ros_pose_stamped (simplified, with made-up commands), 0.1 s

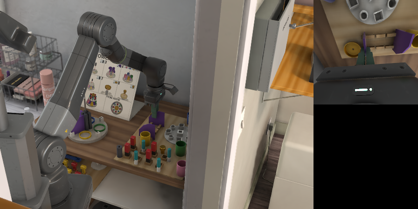R 550 -317 62, 0 0 -100, -95 32 0, 3. Base. Camera -1002 -455 1126, 84 7 -55, 9 -100 1
pose: {position: {x: 0.5502, y: -0.3174, z: 0.0618}, orientation: {x: 0.585, y: -0.811, z: -0.001, w: 0.000}}
gripper: {position: 0.0030}
base: {forward: 0.0000, left: 0.0000, turn_left: 0.000}

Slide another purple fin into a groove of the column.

pose: {position: {x: 0.5497, y: -0.3151, z: 0.0782}, orientation: {x: 0.592, y: -0.806, z: -0.001, w: 0.000}}
gripper: {position: 0.0000}
